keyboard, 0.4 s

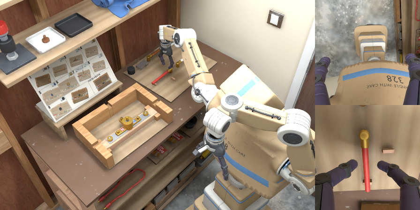R -3 1343 1558, 0 100 -1, 68 -1 -73, 33, tips 0 -25 146, 0 25 147. L 151 1051 671, 0 100 0, -58 0 81, 126, tips 0 75 146, 0 -74 147. Base. Camera 1446, -3 74 68, 100 4 0

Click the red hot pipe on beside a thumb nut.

R> d8 f15 w18 q4
